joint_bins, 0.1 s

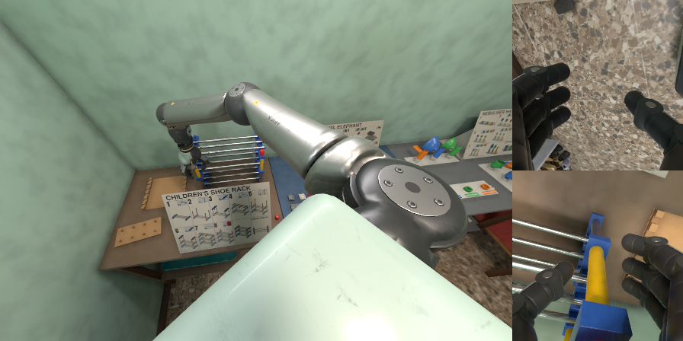R joints 88 13 -115 51 -68 15 53, 664 -168 988, 0 1 -100, 22 98 1, 44, tips 0 -31 145, 23 30 147, 0 30 146, -23 30 146. L joints -7 12 -123 26 -12 -21 -108, -193 316 524, -32 25 -91, 50 -77 -39, 50, tips 0 34 145, 23 -33 147, 0 -33 147, -23 -33 147. Torso joints 895. Base. Head -41 52. Camera 109 -49 1616, 47 -41 -78, -66 -75 0

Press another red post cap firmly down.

127 127 127 125 129 129 127 89 128 128 128 128 128 128 128 128 128 128 128 128 128 128 128 129 128 128 128 101 128 128 128 128 128 128 128 128 128 128 128 128 128 128 128 128 128 128
